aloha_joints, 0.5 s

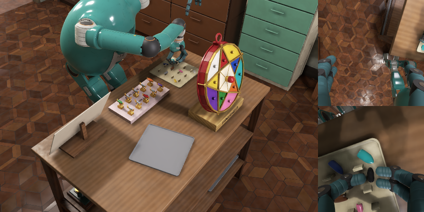R joints 120 22 -82 93 -88 83 -148, 406 114 5, 0 0 -100, 42 91 0, 16, tips 0 -17 129, 12 16 130, -12 16 131. L joints 114 115 -60 122 -62 103 -51, 362 379 211, 1 0 -100, 0 -100 0, 126, tips 0 75 145, 12 -74 147, -12 -74 147. Torso joints 364. Base. Camera 1063 -1255 1090, -35 64 -68, 87 50 2
[1.992, 2.000, -1.045, 2.124, -1.086, 1.794, -0.883, 1.00, 0.000, 0.075, 0.145, 0.012, -0.074, 0.147, -0.012, -0.074, 0.147, 2.096, 0.384, -1.425, 1.626, -1.544, 1.453, -2.585, 0.13, 0.000, -0.017, 0.129, 0.012, 0.016, 0.130, -0.012, 0.016, 0.131, 0.364, 0.000, 0.000, 0.000]

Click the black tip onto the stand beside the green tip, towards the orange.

[1.992, 2.000, -1.045, 2.124, -1.086, 1.794, -0.884, 1.00, 0.000, 0.075, 0.145, 0.012, -0.074, 0.147, -0.012, -0.074, 0.147, 2.095, 0.384, -1.427, 1.626, -1.546, 1.452, -2.585, 0.04, 0.000, -0.011, 0.130, 0.012, 0.010, 0.131, -0.012, 0.009, 0.131, 0.364, 0.000, 0.000, 0.000]
